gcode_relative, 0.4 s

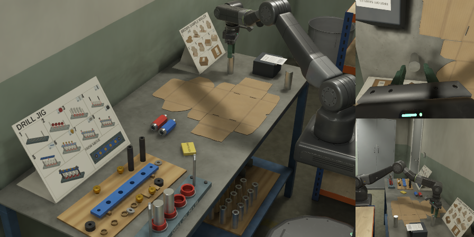R 671 -418 110, 0 0 -100, -18 98 0, 47. Base. Camera -193 1710 1147, 41 -75 -53, -88 -48 0

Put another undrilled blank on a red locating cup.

G91 G1 X-0.2 Y0.4 Z-28.4
